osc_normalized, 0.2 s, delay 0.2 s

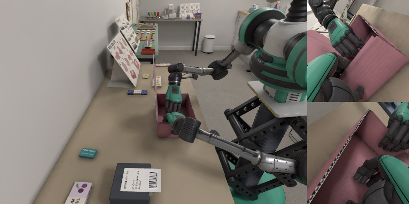R 441 -39 18, 10 2 -99, -2 100 2, 40, tips 15 19 124, 21 75 125, 4 75 125, -13 75 122, -27 77 109. L 461 128 41, 27 -31 -91, 6 95 -30, 4, tips 14 -42 121, 20 -61 124, 3 -61 124, -13 -63 120, -28 -65 110. Base. Camera 529 701 560, 2 -84 -55, -100 -2 0

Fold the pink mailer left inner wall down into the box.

[0.000, 0.000, 0.000, 0.000, 0.000, 0.000, 0.15, 0.000, 0.000, 0.000, -0.003, -0.006, -0.001, 0.000, 0.000, 0.000, 0.000, 0.000, 0.000, 0.000, 0.000, 0.000, 0.005, -0.001, 0.005, 0.000, -0.007, 0.004, 1.00, -0.007, 0.016, 0.009, -0.001, -0.012, 0.004, 0.000, 0.000, 0.000, 0.000, 0.000, 0.000, -0.001, -0.008, 0.005, 0.000, 0.000, 0.000]
